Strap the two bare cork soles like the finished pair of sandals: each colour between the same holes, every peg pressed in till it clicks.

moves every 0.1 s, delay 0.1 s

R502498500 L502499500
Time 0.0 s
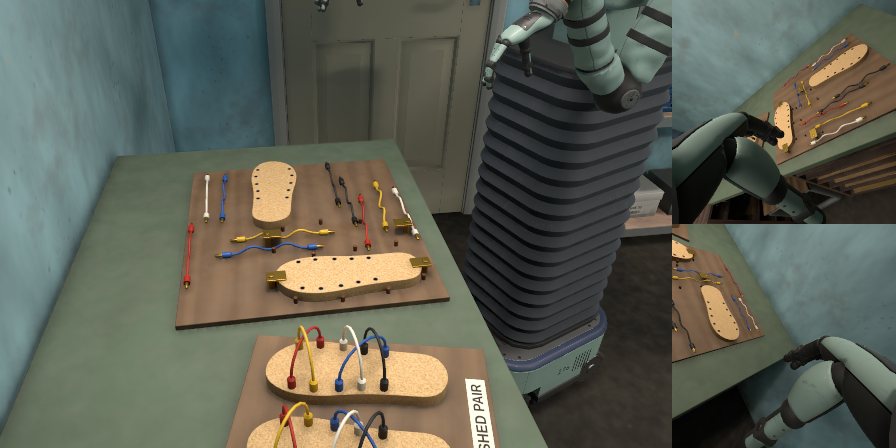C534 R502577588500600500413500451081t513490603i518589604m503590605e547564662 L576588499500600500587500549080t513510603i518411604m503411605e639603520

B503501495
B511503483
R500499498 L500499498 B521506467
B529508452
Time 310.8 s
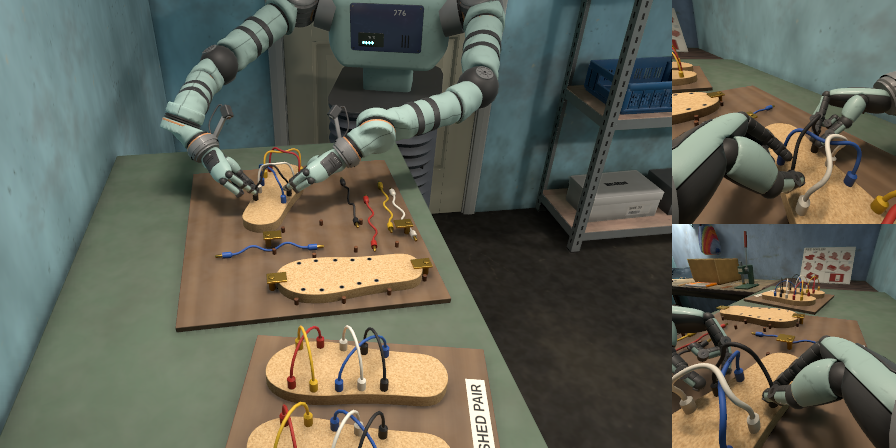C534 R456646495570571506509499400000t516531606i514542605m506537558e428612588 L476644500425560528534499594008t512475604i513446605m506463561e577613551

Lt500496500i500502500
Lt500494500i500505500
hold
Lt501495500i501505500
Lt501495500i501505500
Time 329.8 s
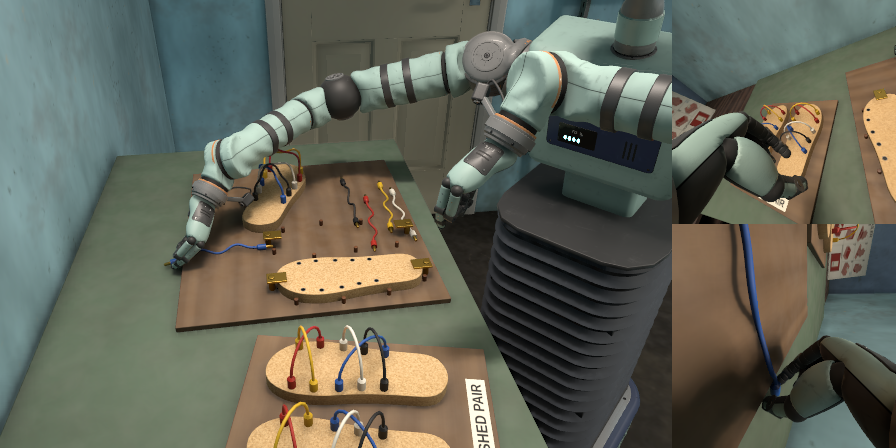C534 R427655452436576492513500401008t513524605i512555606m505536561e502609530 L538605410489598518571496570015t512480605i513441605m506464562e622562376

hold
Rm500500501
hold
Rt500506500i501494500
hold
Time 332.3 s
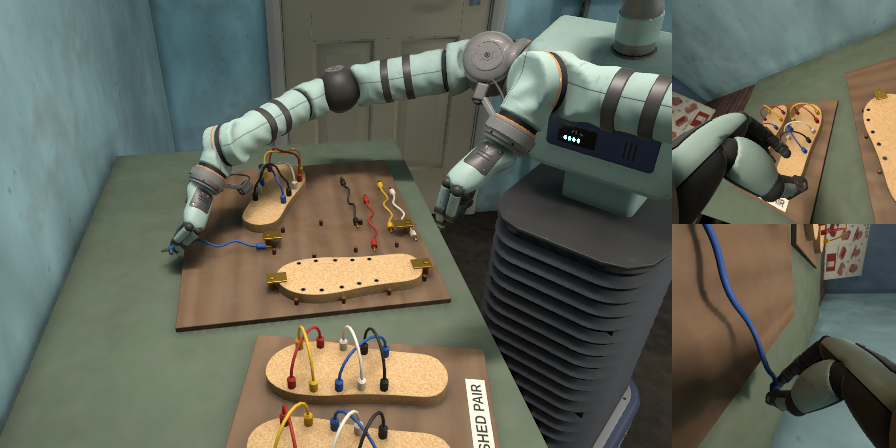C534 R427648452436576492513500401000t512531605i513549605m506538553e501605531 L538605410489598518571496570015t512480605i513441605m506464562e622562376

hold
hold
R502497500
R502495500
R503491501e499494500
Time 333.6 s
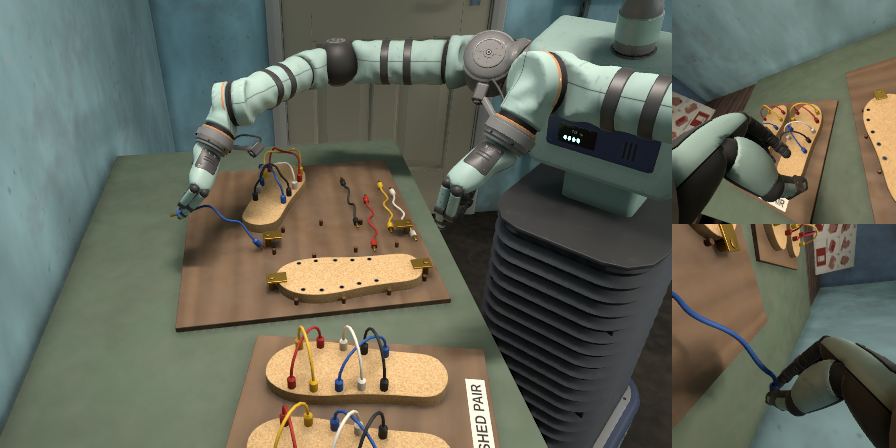C534 R435627454444583499503501400000t512531605i513549605m506538553e501590537 L538606410489598518571496570015t512480605i513441605m506464562e622562376

R521475500501510489500
R525482498500510489500
R529487497499510489500
R532493496499510489500
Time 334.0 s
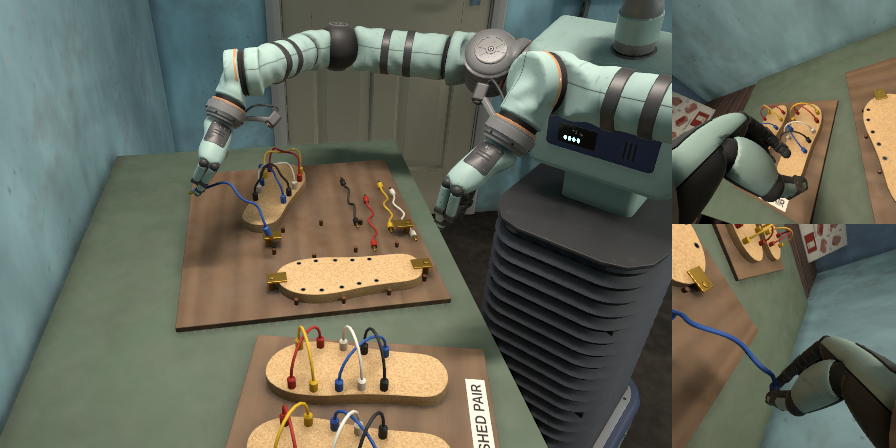C534 R445619454459591507488502401000t512531605i513549605m506538553e501584538 L538606410489598518571496570015t512480605i513441605m506464562e622562376

R534496495499510489500
R535498495499510489500
R535498495498510489500
R535498495497510489500
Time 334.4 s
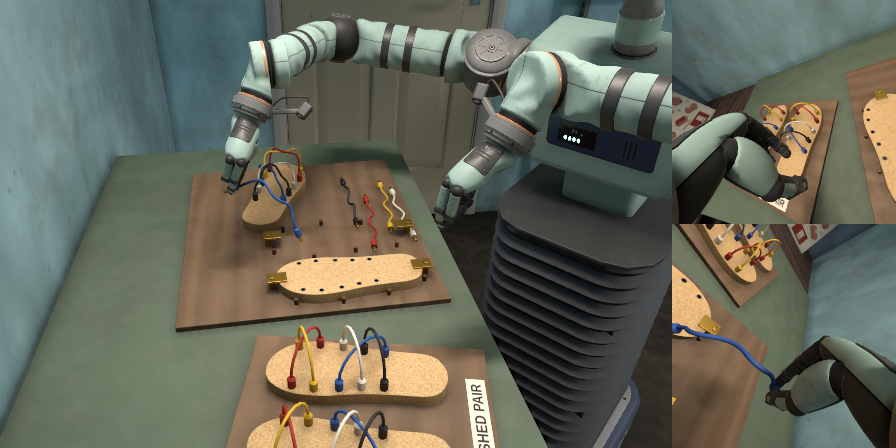C534 R459618453473596511475504403000t512531605i513549605m506538553e501581539 L538606410489598518571496570015t512480605i513441605m506464562e622562376

R535499495497510489500 L501499501
R535499495497511489500 L498501503
R535498495496511489500 L494504506
R534499495496510489500 L488510512
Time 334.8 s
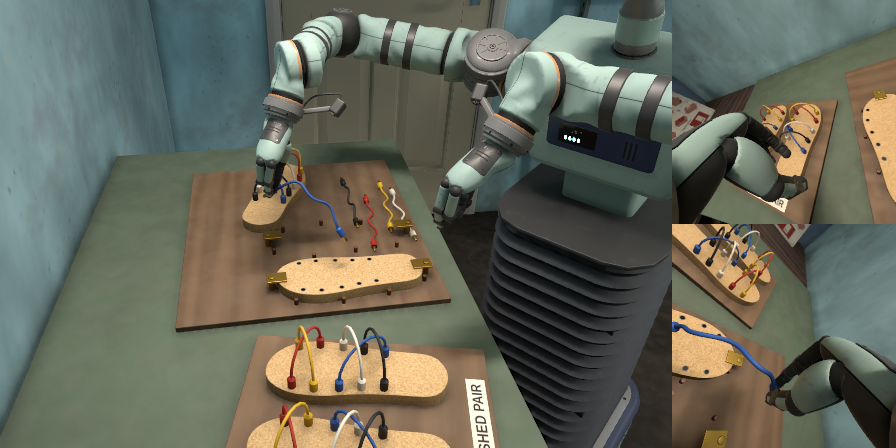C534 R476618450493599509458505409000t512531605i513549605m506538553e502579540 L537606411489598518571496570015t512480605i513441605m506464562e620563377

R533499496496510490500 L483514518
R531499496496509491500 L479516521
R528499496496508492500 L478517521
R522498497497506493500 L479517521
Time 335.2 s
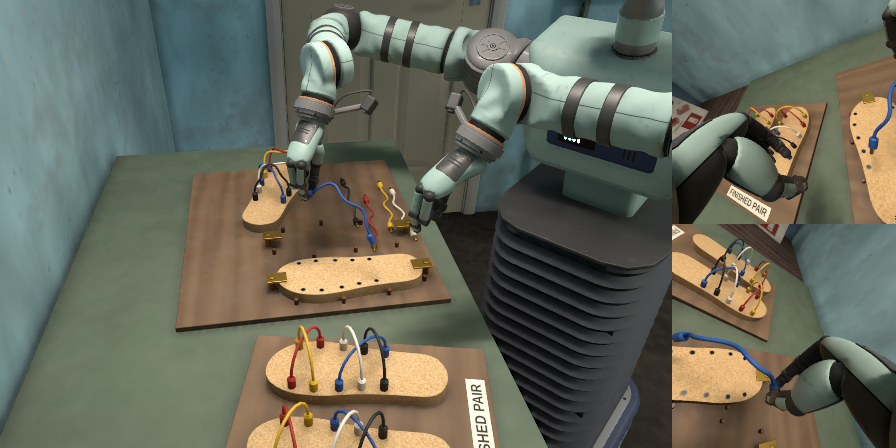C534 R491619448508600503446506416000t512531605i513549605m506538553e502578541 L528613419489598518571495570015t512480605i513441605m506464562e609567384

R516498498497504495500 L481515519
R510498499 L486511514
R505498500499501499500 L491507509
L497503505
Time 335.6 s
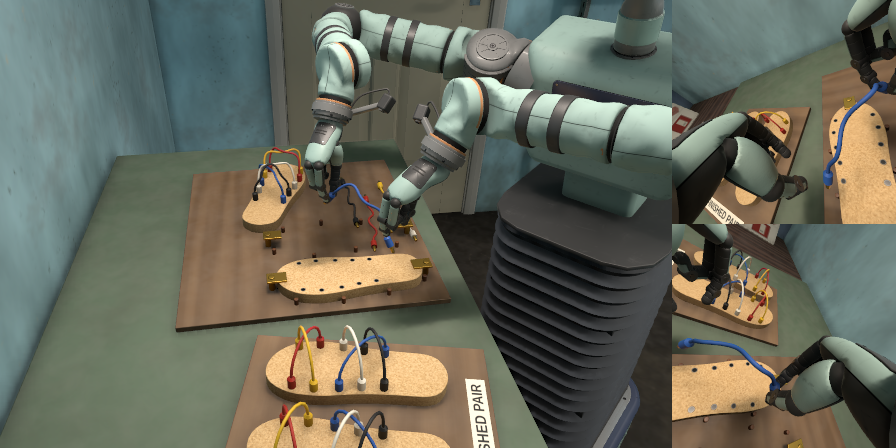C534 R497619447514599498442507419000t512531605i513549605m506538553e503577541 L520620426489598518571495570015t512480605i513441605m506464562e602571391

R502498500
hold
hold
hold
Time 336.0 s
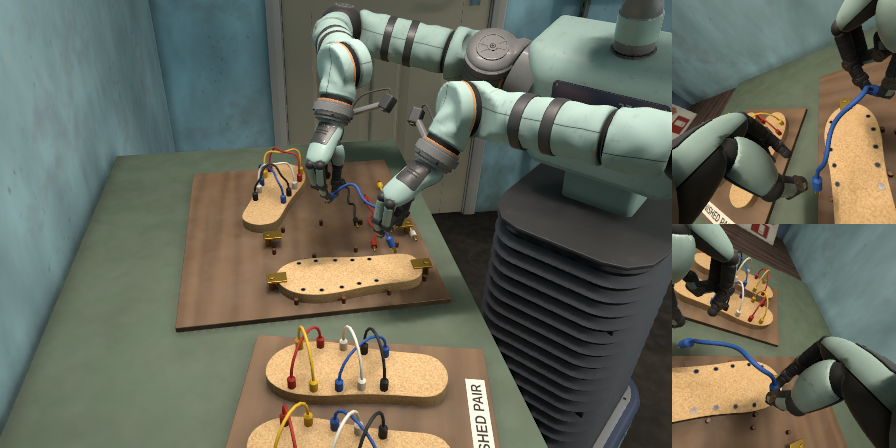C534 R497619447514599498441507419000t512531605i513549605m506538553e503577541 L519621427489598518571496570015t512480605i513441605m506464562e602571391

hold
L502502502502499500500
L503507503504497499500
L504512505505495498500
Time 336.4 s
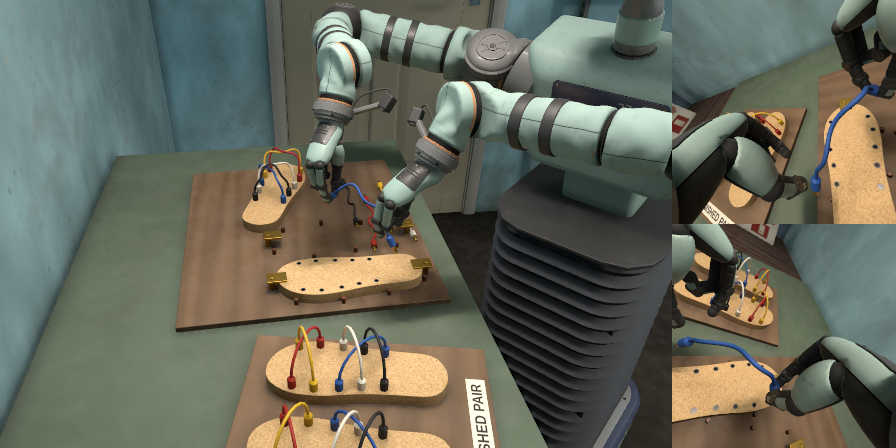C534 R497619447514599498441507419000t512531605i513549605m506538553e503577541 L519622427489597520570494571015t512480605i513441605m506464562e602572391

L504516507505495498500
L503514506503497499500
L502509503501498500500
L501504502
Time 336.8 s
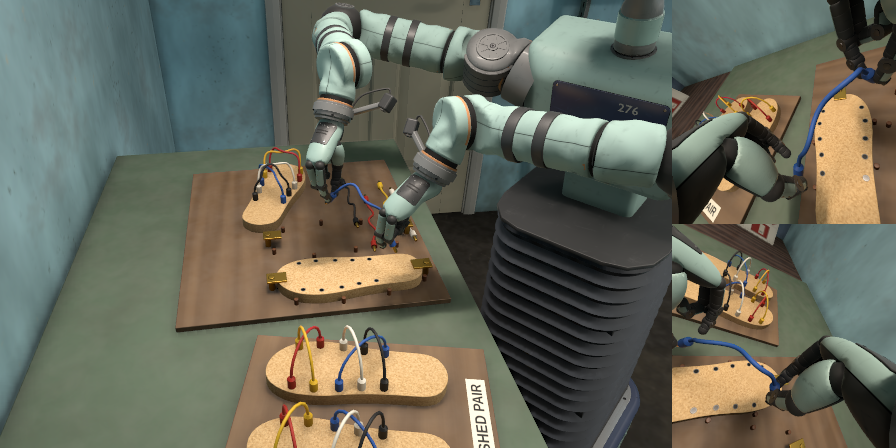C534 R497619447514599498441507419000t512531605i513549605m506538553e503577541 L520628430490596524566488574015t512480605i513441605m506464562e601575392

hold
hold
Lt501497500i500502500
L502499500t500495499i500503500
Lt501490498i501507499m500500498
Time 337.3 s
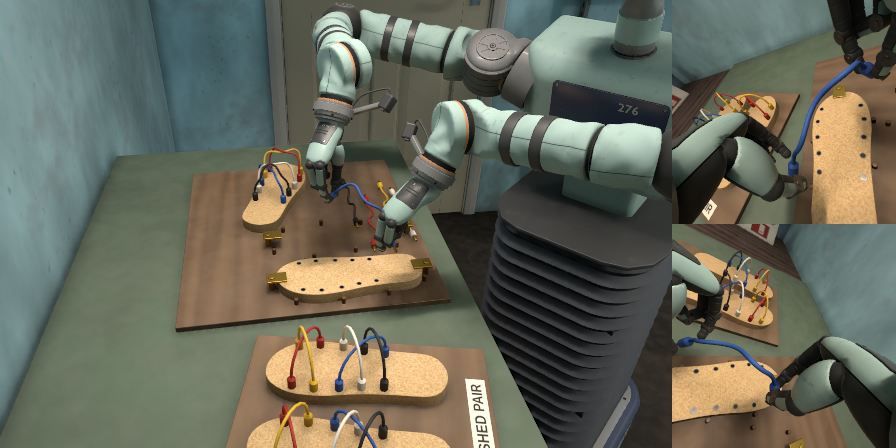C534 R497619447514599498441507419000t512531605i513549605m506538553e503577541 L520629430489596524565488575012t513478605i513443605m506464562e600576392

Lt500498500i500501500m499500500
Lt500495499i500505499m500500499
Lt500503501i500498501m500500501
Li500498500
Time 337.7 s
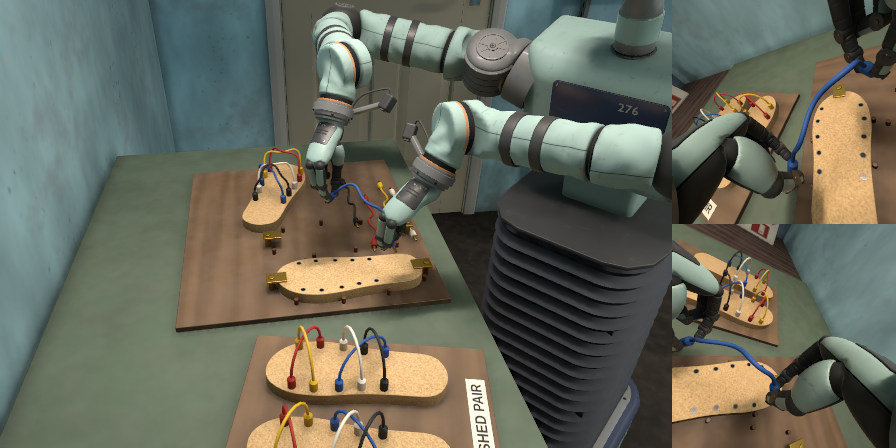C534 R497619447514599498441507419000t512531605i513549605m506538553e503577541 L520630430489596524565488575005t513473604i513447605m506464562e600576392

hold
Lt500502500
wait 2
L502497500
hold
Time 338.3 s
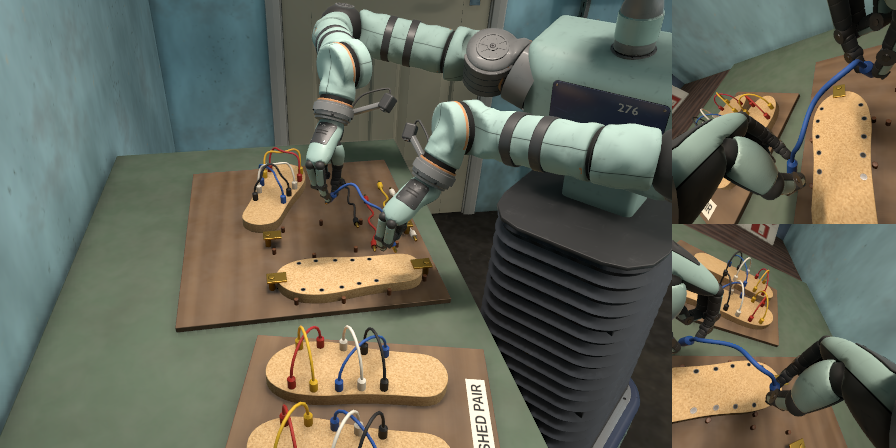C534 R497619447514599498441507419000t512531605i513549605m506538553e503577541 L520629430489596524565488575010t513477604i513444605m506464562e600576392

L501498499
L501498499
hold
Lt500497500i500501500
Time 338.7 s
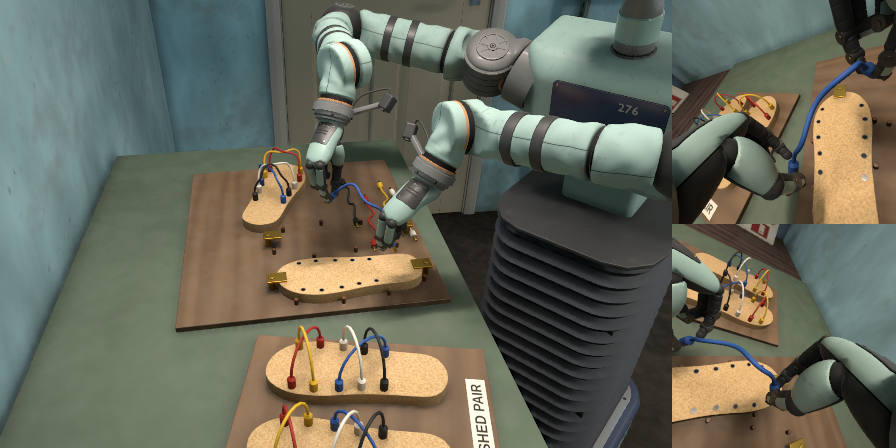C534 R497619447514599498441507419000t512531605i513549605m506538553e503577541 L520629430489596524565488575010t513477604i513444605m506464562e600576392

Lt500495500i500503500
hold
Rt503514495 Lt500496500i500503500
Lt500496500i500503500
Lt500496500i500503500
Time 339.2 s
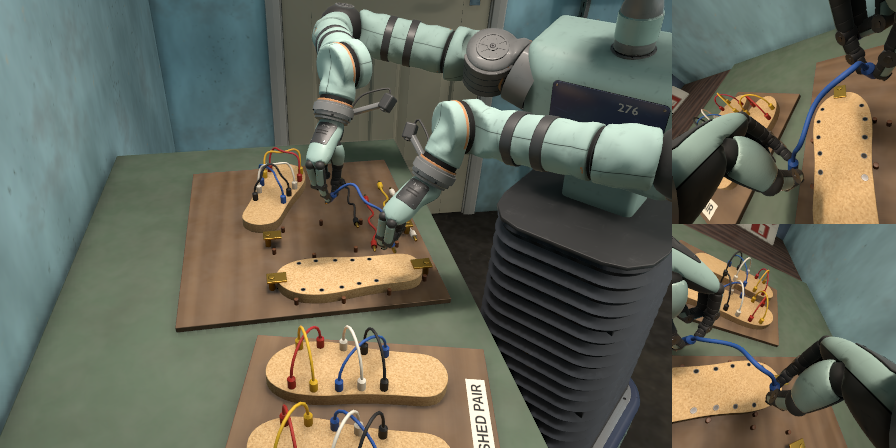C534 R497619447514599498441507419000t513531605i513549605m506538553e503577541 L520629430489596524565488575003t513472604i513447605m506464562e600576392

Lt500496500i500503500
Lt500499500i500501500
Lt501494498i501506498m500500499
Lt501489496i502511496m500500497
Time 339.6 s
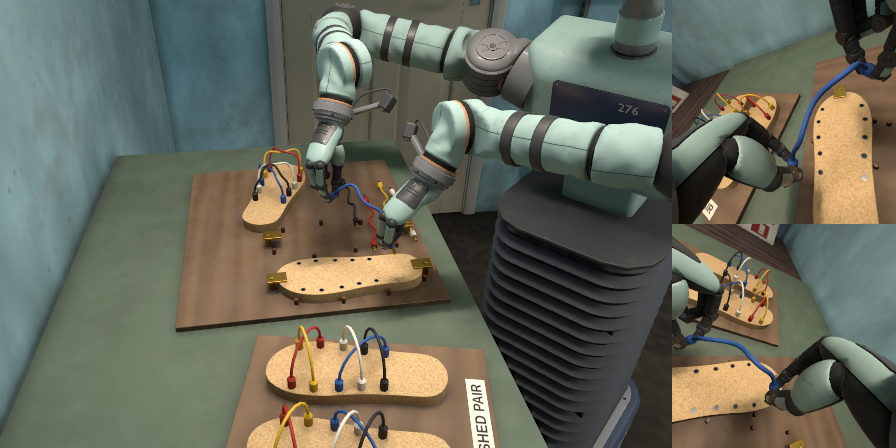C534 R497619447514599498441507419000t514530605i513549605m506538553e503577541 L520629430489596524565488575001t513470605i513448605m506464562e600576392

Lt501487495i502512496
Lt501487495i502512496m500500497
Lm500500497
hold
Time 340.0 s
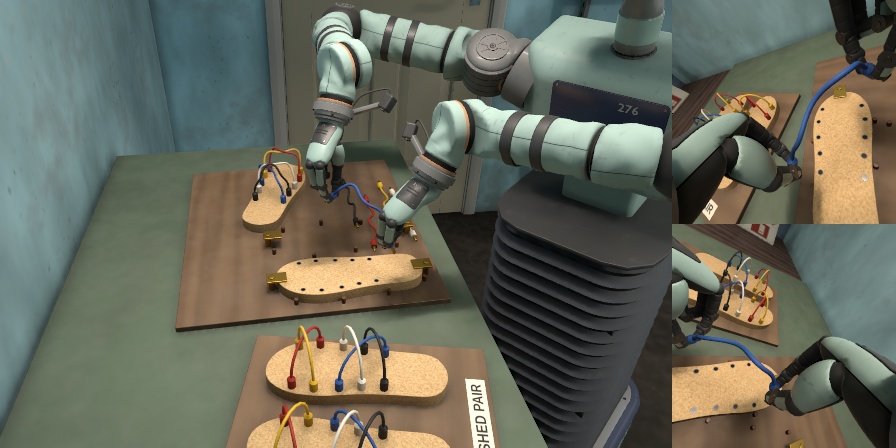C534 R497619447514599498441507419000t514530605i513549605m506538553e503577541 L520629430489596524565488575000t513468604i514449605m506464559e600576392

R501499500 L502499500501500500500t501489496i501513495m500500497
R501502500498500497500 L501500500502500502500
R501506500496500494500 L500502500503500506500
R501512500493500491500 L500505500506500509500m500500498
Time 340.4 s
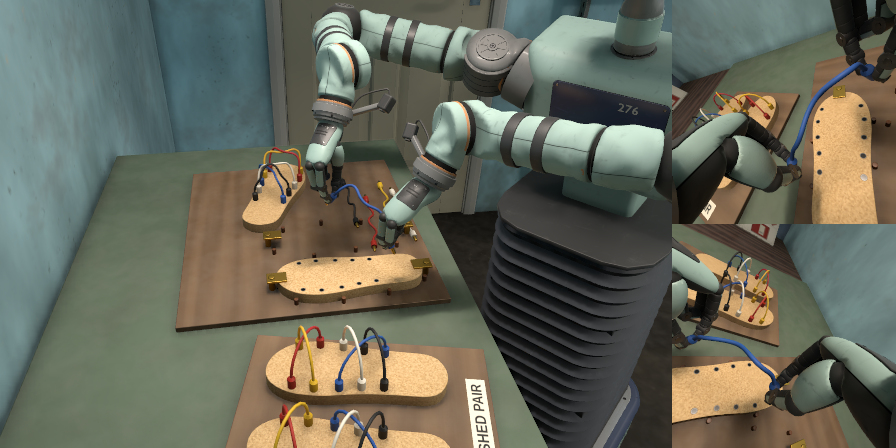C534 R497620447518598496442507419000t514530605i513549605m506538553e503578543 L520630430487596526566488574000t513468604i513450605m506464556e601577390

R501516500490501489500 L500508500508500512500
R501519501489501487500 L499509500508500514500
R501519501488500486500t501514495 L499509500509499514500i502512496m500499499
R500519500488500486500 L499509500509500514500
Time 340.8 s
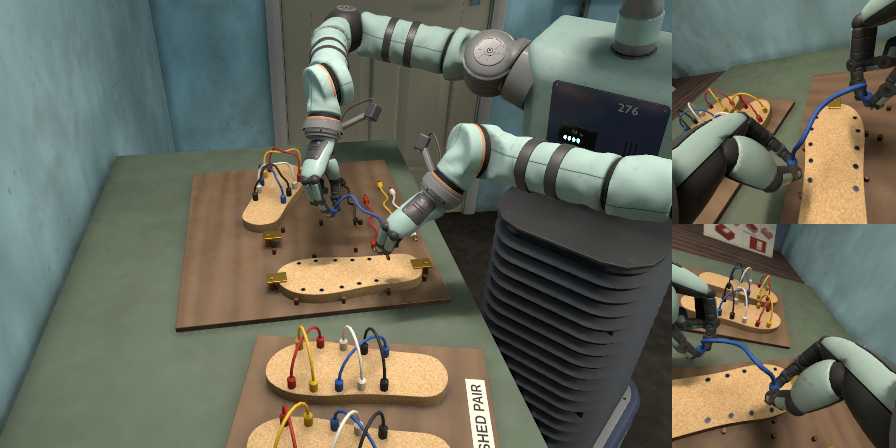C534 R497628446535592482442506419000t514530605i513549605m506538553e505581548 L518634430470588537567492574000t513468604i513450605m506463554e607587384

R500520500489500486500 L499510499509500514500e514528490
R501520500489500487500 L499511500509500513500e513529492
R501519500490501489500e500520502 L500511500508501512500e513530495
R501517500493501492500e500519500 L500510500506501509500e510526498
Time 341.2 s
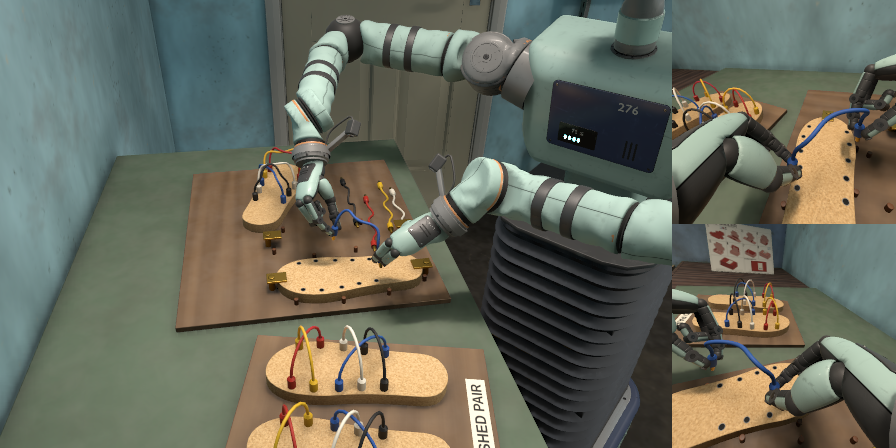C534 R497637446553578467443504418000t513530605i513549605m506538553e505588550 L517639430453574548569496573000t513468604i513449605m506463553e613600380

R501513501496500495500e500518499 L500509500504500506500e506519500
R501510501498500497500e500513498 L501508500502500503500e503512501
R502505500 L501504500
L501501500
